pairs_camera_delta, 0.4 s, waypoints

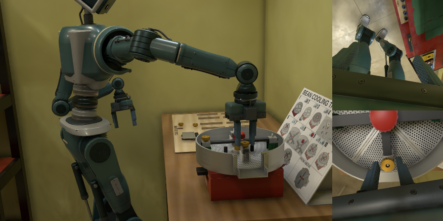R 237 92 1125, 4 97 24, 98 -8 18, 33. L -206 71 1891, 17 98 3, 82 -13 -56, 110. Base. Camera 549, -5 -97 -24

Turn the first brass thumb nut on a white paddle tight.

R: position x=+0 y=+0 z=+0 rotation rx=-1.4 ry=-33.7 rz=-8.4 grip=-18 | base forward=+0 left=+0 turn_left=+0.0
